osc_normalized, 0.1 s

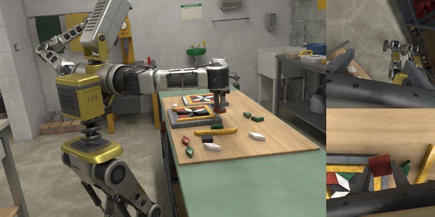R 449 -351 953, 0 0 -100, -51 -86 0, 44. L 281 339 1179, 0 0 -100, 0 -100 0, 110. Base. Camera -665 -974 1368, 71 63 -31, 64 -76 -8

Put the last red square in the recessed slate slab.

[-0.023, 0.123, -0.008, 0.009, -0.008, -0.099, 0.40, 0.000, 0.000, 0.000, 0.000, 0.000, 0.000, -1.00, 0.000, 0.000, 0.000]
